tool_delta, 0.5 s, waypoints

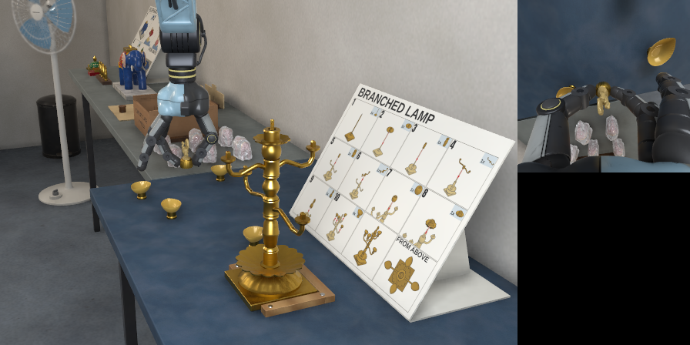R -163 452 1338, 0 100 0, -100 0 -10, 22, tips 0 -25 175, 30 97 176, 0 20 177, -30 96 176. Base. Camera 522, 0 34 94, 100 -1 0

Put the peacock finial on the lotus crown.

R656453390499500514485t500511496i500500500m500485494r500500500 B500500500
